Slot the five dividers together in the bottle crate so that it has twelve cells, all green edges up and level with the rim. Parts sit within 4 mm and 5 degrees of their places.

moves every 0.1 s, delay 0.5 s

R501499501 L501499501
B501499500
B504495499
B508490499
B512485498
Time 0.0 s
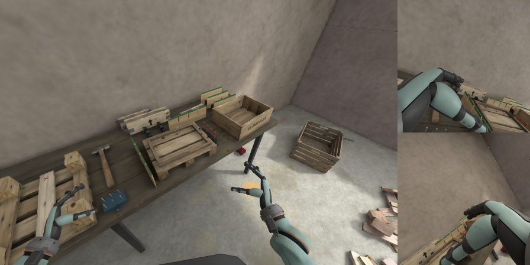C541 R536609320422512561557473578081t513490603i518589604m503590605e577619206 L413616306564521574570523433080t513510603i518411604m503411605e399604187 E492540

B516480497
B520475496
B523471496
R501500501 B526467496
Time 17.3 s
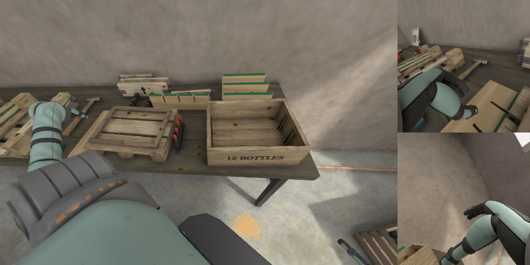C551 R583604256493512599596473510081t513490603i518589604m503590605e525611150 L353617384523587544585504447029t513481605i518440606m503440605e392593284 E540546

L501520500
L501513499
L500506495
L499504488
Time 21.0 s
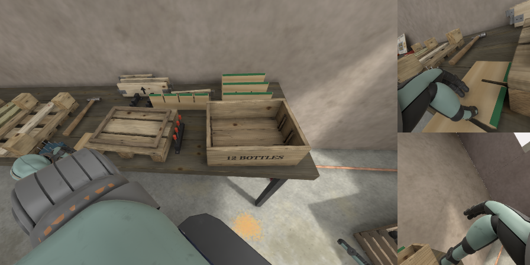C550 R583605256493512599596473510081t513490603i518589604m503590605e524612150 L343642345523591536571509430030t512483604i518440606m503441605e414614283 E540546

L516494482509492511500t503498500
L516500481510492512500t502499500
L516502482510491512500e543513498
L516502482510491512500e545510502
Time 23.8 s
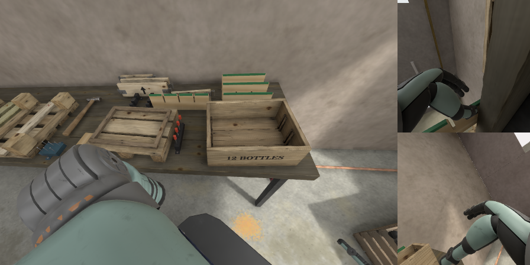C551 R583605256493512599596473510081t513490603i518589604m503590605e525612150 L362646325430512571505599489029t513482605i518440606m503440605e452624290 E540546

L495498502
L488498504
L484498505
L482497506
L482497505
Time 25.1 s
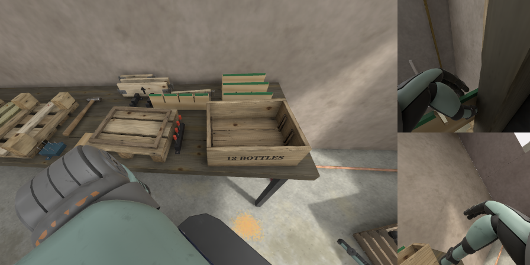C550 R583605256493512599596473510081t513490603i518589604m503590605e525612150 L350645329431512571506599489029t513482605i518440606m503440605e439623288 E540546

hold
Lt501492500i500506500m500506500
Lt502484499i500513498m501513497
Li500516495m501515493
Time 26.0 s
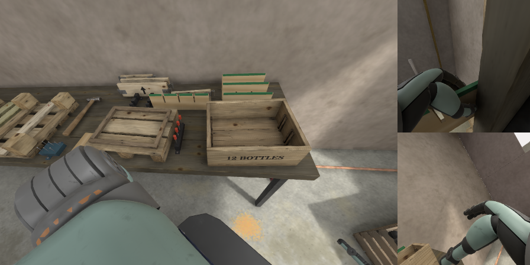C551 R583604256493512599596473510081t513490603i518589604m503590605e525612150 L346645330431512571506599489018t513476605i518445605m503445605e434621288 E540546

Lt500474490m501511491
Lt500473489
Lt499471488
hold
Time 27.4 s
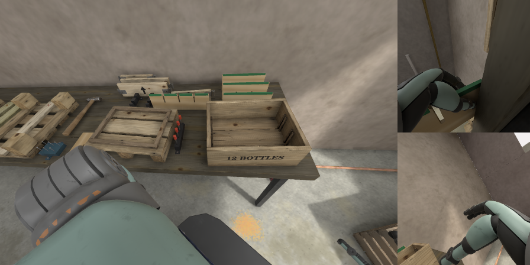C551 R583604256493512599596473510081t513490603i518589604m503590605e525612150 L345643330432518571513598488000t513472606i518459600m504459597e438623287 E540546

L495484500498500483500e500503478
L495483501498500483500e494502473
L495482502498500483500e488500471
L495479504498500483500
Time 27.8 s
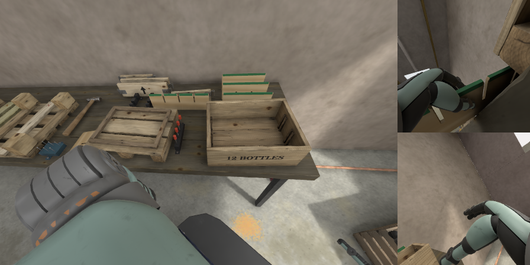C551 R583604256493512599596473510081t513490603i518589604m503590605e524612150 L344639330438534570533593484000t513472606i518459600m504459597e445625284 E540546

L495478505498500483500
L496479507497499482500
L497478510497499481500
L499475512498499481500
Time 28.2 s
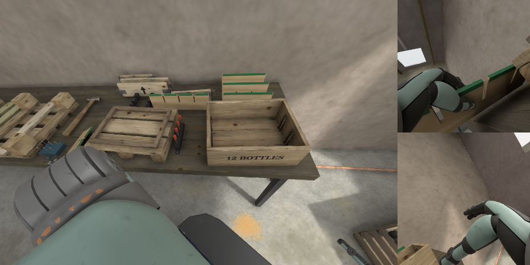C551 R583604256493512599596473510081t513490603i518589604m503590605e524612150 L342633331449552569556581480000t513472606i518459600m504459597e445626274 E540546

L501472514498500482500
L503470516497500482500
L505469518497500482500
L506467520498500482500
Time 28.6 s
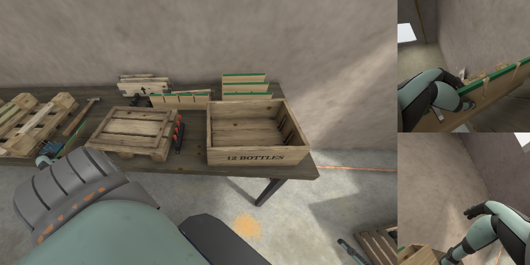C550 R583604256493512599596473510081t513490603i518589604m503590605e525612150 L341625333465566566575563477000t513472606i518459600m504459597e441625278 E540546

L506466521498500482500
L507467521497500483500
L507469519497500485500
L506472516498500488500
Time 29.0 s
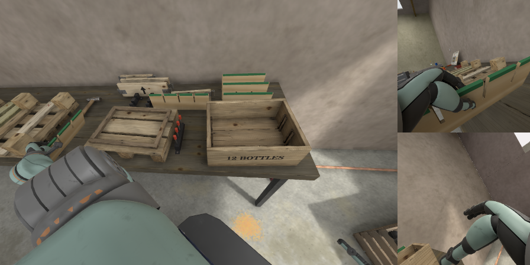C551 R583604256493512599596473510081t513490603i518589604m503590605e525612150 L341614340485576563589538475000t513472606i518459600m504459597e433620291 E540546

L506477514499500490500
L505483510499500492500
L503487506499501495500
L502492503500501497500
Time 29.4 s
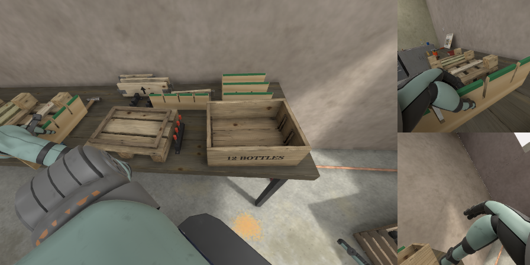C551 R583604256493512599596473510081t513490603i518589604m503590605e525612150 L345601349506580559596512475000t513472606i518459600m504459597e423610306 E540546

L501496500500500499500
hold
hold
L501498500
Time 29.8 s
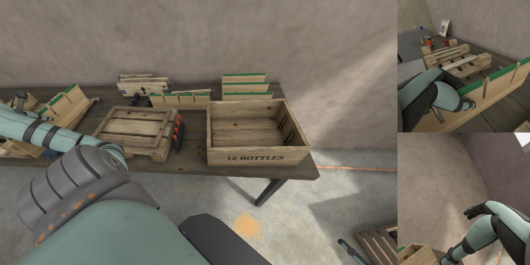C551 R583604256493512599596473510081t513490603i518589604m503590605e525611150 L347591355519580557597495475000t513472606i518459600m504459597e419600316 E540546

L504495506500501500500
L509490516500503500500e500497503
L515485527501505500500e500496504
L523480537501506500500e502494507
L533477547500508500500e503492510
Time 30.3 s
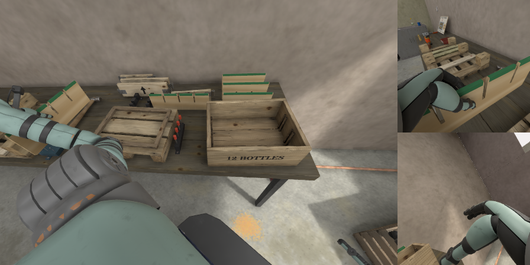C551 R583604256493512599596473510081t513490603i518589604m503590605e525611150 L347590356521580557596492474000t513472606i518459600m504459597e418598318 E540546

L544475555500511500500e504490511
L555475560501513500500e506490512
L568477561501514500500e508491512
L581481560501516500500e509493512
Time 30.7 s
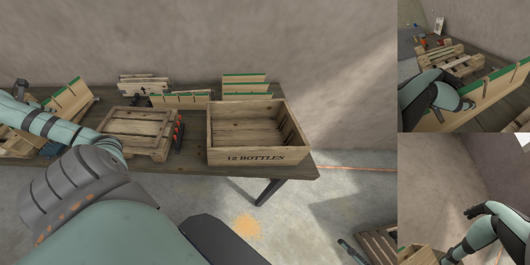C551 R583604256493512599596473510081t513490603i518589604m503590605e525611150 L351586363524580556595492470000t513472606i518459600m504459597e419596319 E540546

L592486556502518499500e510494511
L602494550502518499500e512496509
L610500540501519499500e513497508
L616501528501520498500e514495510
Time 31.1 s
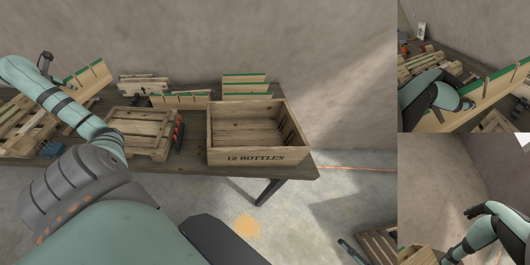C551 R583604256493512599596473510081t513490603i518589604m503590605e525611150 L370577387532580551590493456000t513472606i518459600m504459597e421592324 E540546

L622495515501523498500e517491514
L625488500501526498500e520486517
L621489486501526498500e520485515
L613495474501526499500e518488512
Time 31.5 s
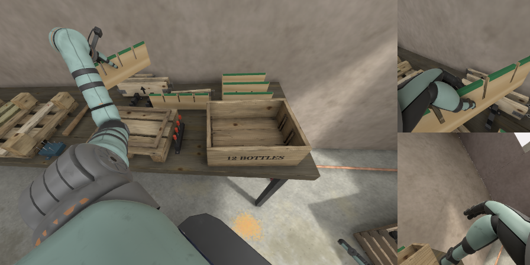C551 R583604256493512599596473510081t513490603i518589604m503590605e525611150 L410572411542580542576493436000t513472606i518459600m504459597e425589329 E540546

L601504465500524499500e515492509
L589512459500522498500e512496506
L574517457500520498500e509498502
L558520459500517498500e505500500
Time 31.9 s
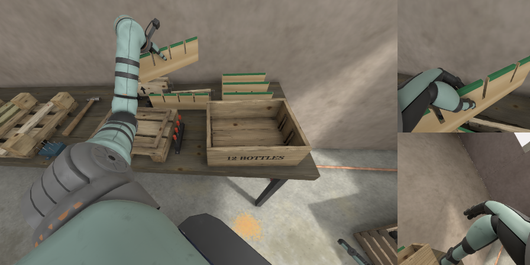C551 R583604256493512599596473510081t513490603i518589604m503590605e524611149 L471570417555580523547493412000t513472606i518459600m504459597e435583336 E540546

L544520463500514498500e503501500
L531518470499511499500e501502500
L519511479499507499500e500501500
L509505488500504499500e500501499
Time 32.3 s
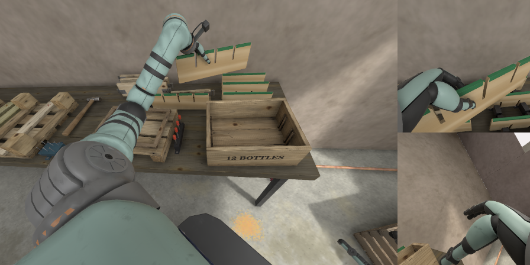C551 R583604256493512599596473510081t513490603i518589604m503590605e524611150 L509573404560580506519493402000t513472606i518459600m504459597e440580339 E540546

L503501495e500501499
hold
hold
hold
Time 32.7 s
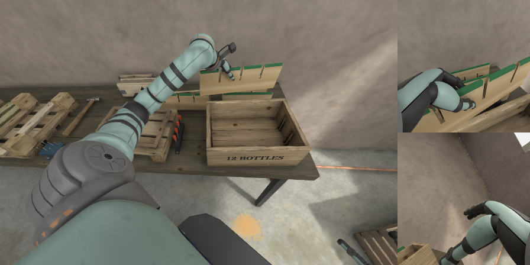C551 R583605256493512599596473510081t513490603i518589604m503590605e524611150 L530584387560580492497493400000t513472606i518459600m504459597e442581340 E540546

hold
L499497498
hold
hold
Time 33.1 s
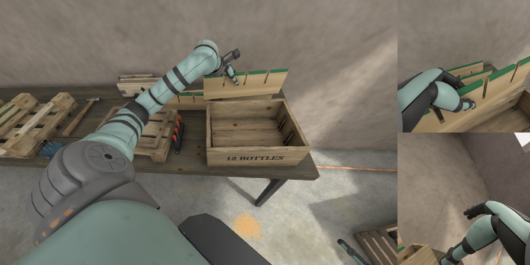C551 R583605256493512599596473510081t513490603i518589604m503590605e524611150 L532585385560579491495493400000t513472606i518459600m504459597e442581339 E540546

L502499492500502500500
L505500484500503500500
L508501477500505500500
L510502472500506500500
L510506472500506500500
L509510476500506499500
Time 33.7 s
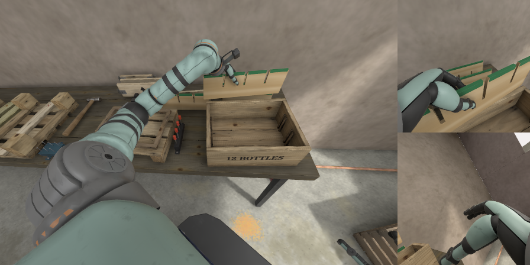C551 R583605256493512599596473510081t513490603i518589604m503590605e524611150 L532585385560579491495493400000t513472606i518459600m504459597e441581339 E540546

L505512486
L502511494500501500500
L500507497
hold
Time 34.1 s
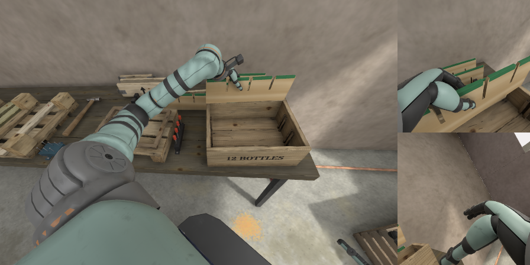C551 R583605256493512599596473510081t513490603i518589604m503590605e524611150 L535586376560579487488493401000t513472606i518459600m504459597e441583338 E540546

hold
hold
L499501500
L499506500
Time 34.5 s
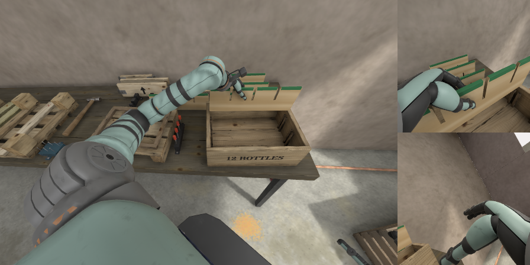C551 R583605256493512599596473510081t513490603i518589604m503590605e524611150 L538592369559579484482493402000t513472606i518459600m504459597e441587336 E540546

L500508500500500499500
L500507500
L501504499
L502502498
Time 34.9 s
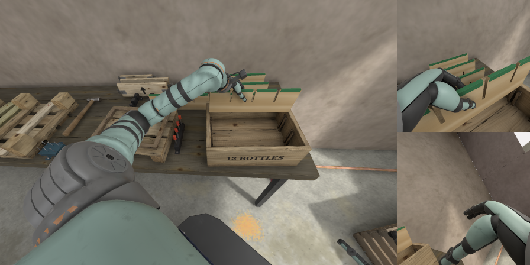C551 R583605256493512599596473510081t513490603i518589604m503590605e524611150 L537593369559579484482493402000t513472606i518459600m504459597e441587336 E540546

L501502498500500499500
L500502499
L499502499
L499502499
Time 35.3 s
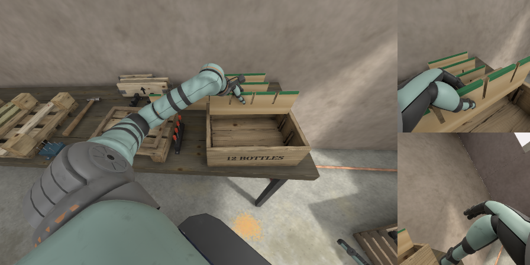C551 R583605256493512599596473510081t513490603i518589604m503590605e524611150 L538597369560579484482493402000t513472606i518459600m504459597e440589335 E540546

L499501499500500499500
L500500499
L500499499
hold
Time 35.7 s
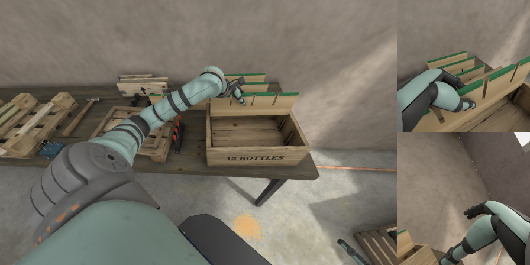C551 R583605256493512599596473510081t513490603i518589604m503590605e524611150 L538599369560578484482493402000t513472606i518459600m504459597e441590334 E540546

hold
L500500498
L500501498
L500501498
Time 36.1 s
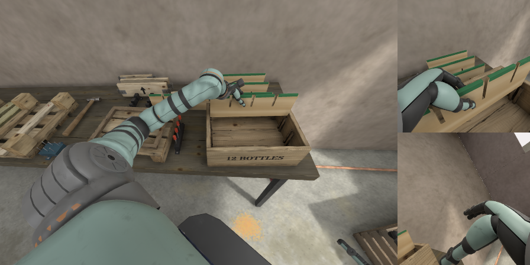C551 R583605256493512599596473510081t513490603i518589604m503590605e524611150 L538600369561578484482493402000t513472606i518459600m504459597e440591333 E540546

L499502499501500500500
L499502499
L499502499500500499500
L499502499
L499501499500500499500
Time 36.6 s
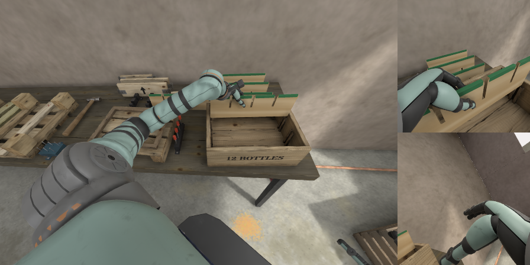C551 R583605256493512599596473510081t513490603i518589604m503590605e524611150 L538601369561578484482493402000t513472606i518459600m504459597e440592333 E540546

hold
hold
hold
L500502498
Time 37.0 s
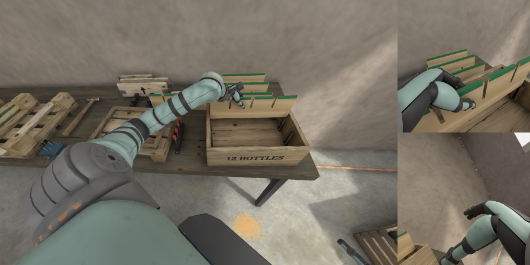C551 R583605256493512599596473510081t513490603i518589604m503590605e524611150 L538602369561577484482494402000t513472606i518459600m504459597e439593332 E540546

L499508498500500499500
L499513499
L499517499
L500521499
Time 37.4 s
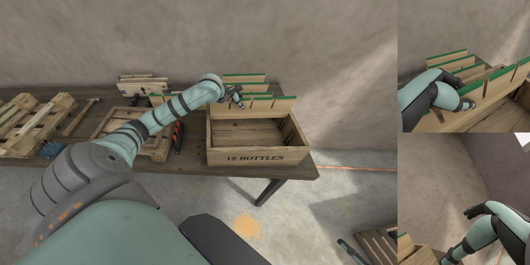C551 R583605256493512599596473510081t513490603i518589604m503590605e524611150 L538603369562577484482494402000t513472606i518459600m504459597e439593332 E540546

L500523498
L500522498
L500520499
L499516499
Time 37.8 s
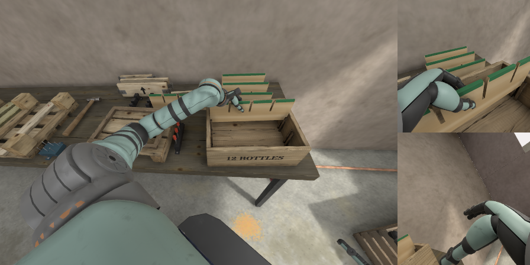C551 R583605256493512599596473510081t513490603i518589604m503590605e524611150 L537609369562577484482494402000t513472606i518459600m504459597e438596329 E540546

L499511499
L500508499
L500504499
hold
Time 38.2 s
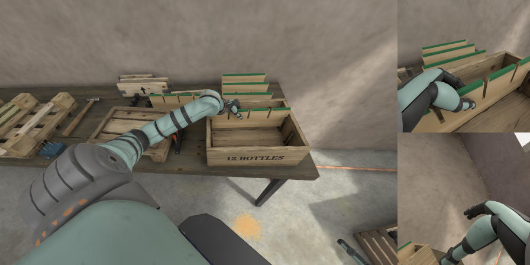C551 R583605256493512599596473510081t513490603i518589604m503590605e524611150 L538619369562576484482494402000t513472606i518459600m504459597e438600326 E540546

L500499499
hold
hold
Lt497494498i498509494m501508494
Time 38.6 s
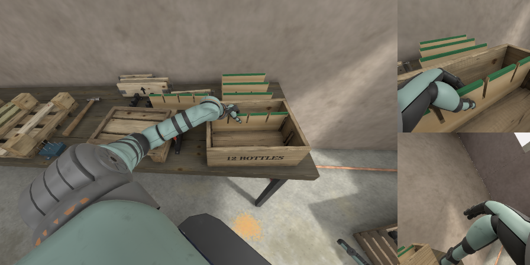C551 R583605256493512599596473510081t513490603i518589604m503590605e524611150 L538624369562576484482494402000t513472606i518459600m504459597e438602324 E540546

L499497499t499498499i499503498m500503498
L499490499t500501500i500499500m500499500
L500481498m500498501
L500472498t501500500i500497501m500497501
L499465499t500501500m500497501
L498459501t500506499i501492502m500493502
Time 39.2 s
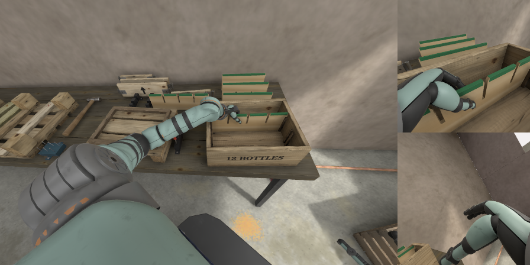C551 R583605256493512599596473510081t513490603i518589604m503590605e524611150 L538625369562577484482494402000t513472606i519459600m504459597e438602324 E540546

L494459502t500510499i500484504m500485505
L481467510t500508499i500485504m500485506
L468478517501499501500t500504499
L460488521i499496501
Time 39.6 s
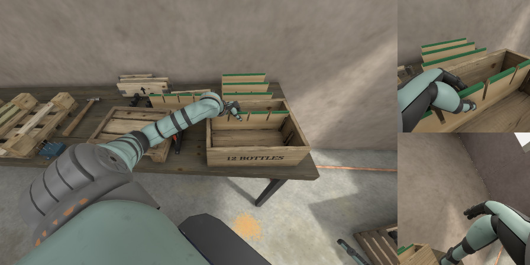C551 R583605256493512599596473510081t513490603i518589604m503590605e524611150 L537616369562576484482494402004t513474606i519457600m504458598e438598327 E540546

L457496523501499500500t500499499m500498501
L456500525501499500500m500499501
L456500525501499501500
L456499524502498501500e478493491
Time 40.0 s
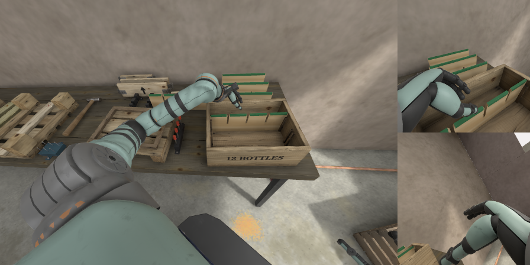C551 R583605256493512599596473510081t513490603i518589604m503590605e524611150 L533602371562577484482494402024t513482605i519444604m503445602e435592331 E540546

L456499524502498501500e481495491
L457499524501498501500e484493492
L457499524501498501500
L456499524
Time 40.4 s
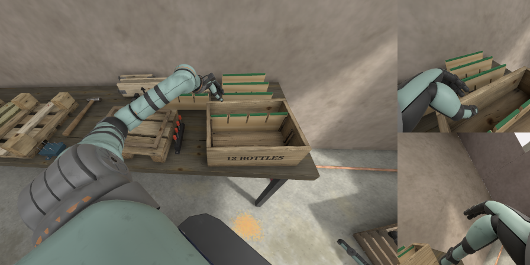C551 R583605256493512599596473510081t513490603i518589604m503590605e525611150 L515599382562577486484495401029t513482604i518440605m503440605e422586329 E540546

L456499524501499501500
L457499524502498501500
L457499524502498501500
L457501523501498501500
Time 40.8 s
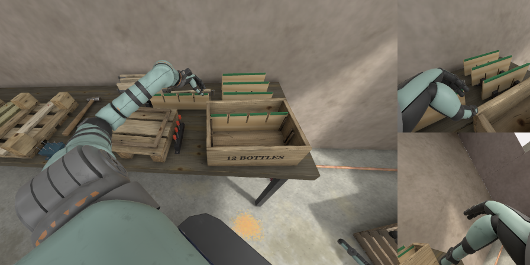C551 R583604256493512599596473510081t513490603i518589604m503590605e524611150 L495599394562578489486497401029t513482604i518440605m503440605e413582325 E540546

L460504522501498501500
L472513517
L484522511501499501500
L494521505
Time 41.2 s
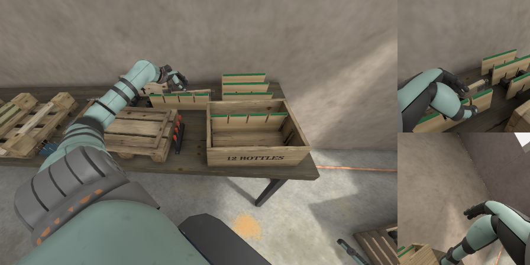C551 R583605256493512599596473510081t513490603i518589604m503590605e525612150 L476600406561578491488498401029t513482604i518440605m503440605e409580324 E540546

L501515501
L502507499
L501501498
hold
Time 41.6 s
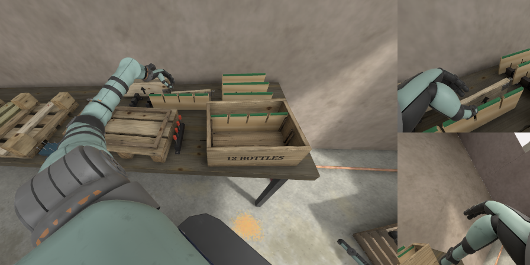C551 R583605256493512599596473510081t513490603i518589604m503590605e525612150 L459604416561579493490499401029t513482604i518440605m503440605e411579325 E540546

hold
L501505499t500498500i500502500m500503500
L501511499t500496500i500504500m500505500
L501513499501500501500m500505500
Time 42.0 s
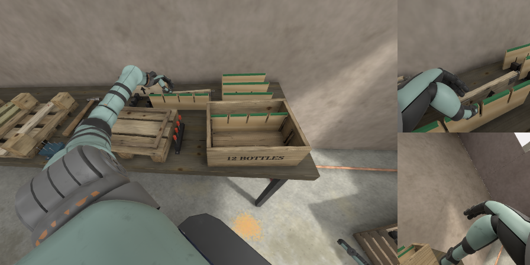C551 R583605256493512599596473510081t513490603i518589604m503590605e525611150 L458611418561579494491500400029t513482604i518440605m503440605e413583325 E540546

L501512499t500496500i500504500
L500510498t499500500i500499500m500501500
L500508497501500500500t500492498i500505499m500503499
L500504497502500500500t500499500i500501500m500501500
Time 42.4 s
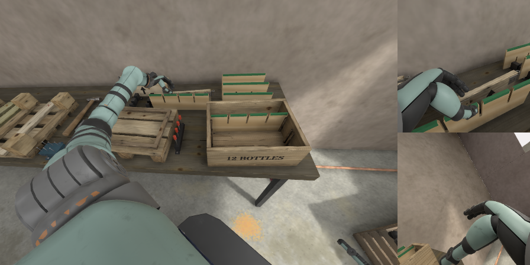C551 R583605256493512599596473510081t513490603i518589604m503590605e525612150 L458613418560579494491500400028t513481604i518440605m503440605e414583325 E540546

L500501497503500500500t500495499i500503499m500502499
L500500496503500500500t501487496i499508497m500505498
L500500496503500499500t500499500i499500500m500501500
L500500496503500499500t501494499i500503500m500502500
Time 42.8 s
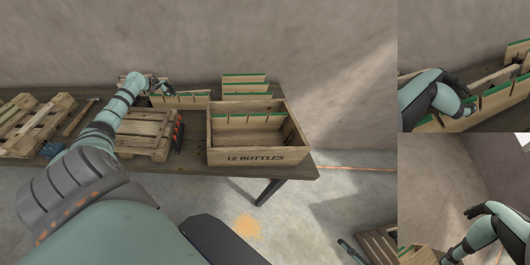C551 R583605256493512599596473510081t513490603i518589604m503590605e525612150 L458619417560580495491500400020t513477604i518445605m503445605e415586325 E540546

L500500496502500500500t499508503i501495503m500496502
L500500496502500500500i501497501m500497501
L500500496503500500500i500497501
L500500496503500500500
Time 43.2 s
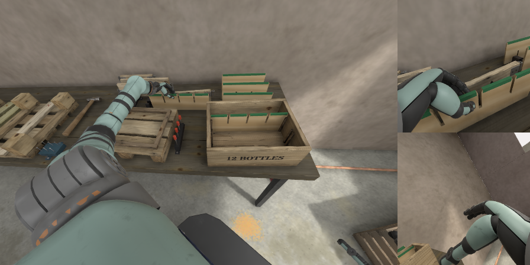C551 R583605256493512599596473510081t513490603i518589604m503590605e525612150 L458621417560580498491504401011t513472603i518448604m503448604e414588323 E540546

L500500496503500500500t500501500
L500500497503500500500
L500501497502500499500
L500505498502500499500
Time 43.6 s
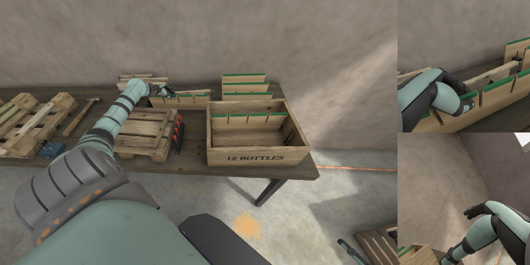C551 R583605256493512599596473510081t513490603i518589604m503590605e525611150 L458622416561580500491508401013t513472604i518447605m503447605e413590321 E540546

L500510499
L501513500
L501511501
L500506500
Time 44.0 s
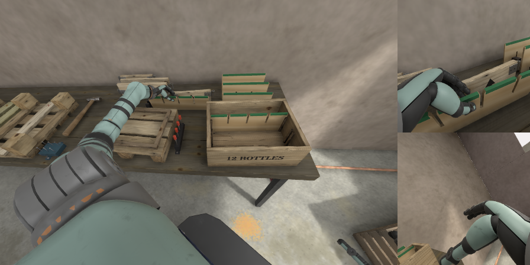C551 R583605256493512599596473510081t513490603i518589604m503590605e525612150 L458622415560580504491512401017t512475605i518446605m503446605e413592318 E540546

hold
hold
hold
Lt501490499i500512497m500513495
